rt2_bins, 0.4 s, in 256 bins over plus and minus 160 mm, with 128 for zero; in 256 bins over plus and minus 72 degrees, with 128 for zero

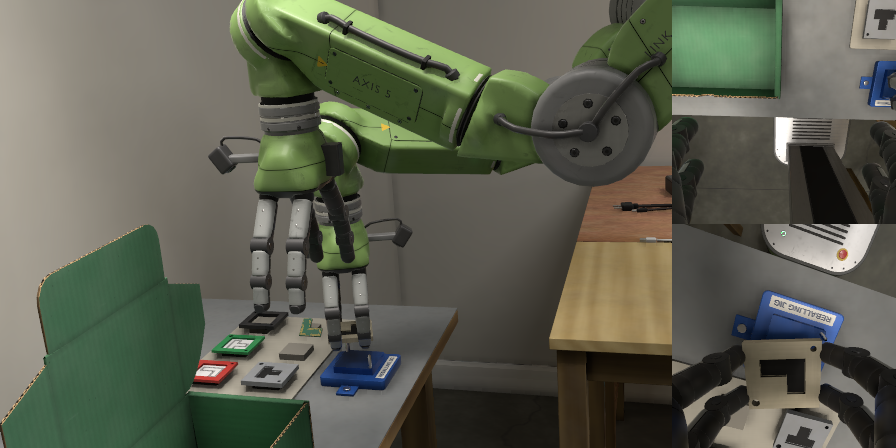R 394 -43 63, 0 0 -100, -33 95 0, 53, tips 18 -35 146, 18 34 146, -18 34 146, -18 -35 146. L 352 175 217, 0 0 -100, 0 -100 0, 126, tips 18 74 147, 18 -74 147, -18 -74 147, -18 74 147. Base. Camera 18 953 495, 35 -90 -26, -94 -33 -9

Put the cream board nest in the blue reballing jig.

0 121 131 121 128 127 101 178 128 128 128 128 128 128 128 128 128 128 128 128 128 128 128 128 128 128 0 128 128 128 128 128 128 128 128 128 128 128 128 128 128 128
